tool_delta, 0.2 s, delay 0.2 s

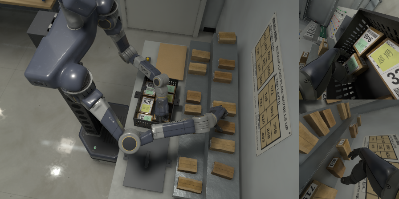R 356 1064 454, 63 77 -13, 20 0 98, 75, tips 15 2 124, 24 92 125, 6 91 125, -10 41 66, -21 39 59. L 78 1260 566, 25 97 -6, 22 0 97, 56, tips 15 -12 124, 24 -82 126, 7 -82 125, -10 -43 56, -22 -42 51. Base. Camera 1312, 0 88 47, 100 0 0

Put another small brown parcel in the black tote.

R502500506500500500501t500500500i500500500m500500500r500500500l501500500 L501500504500500500485t501487499i499506500m500507499r500500500l500500500 B500500500
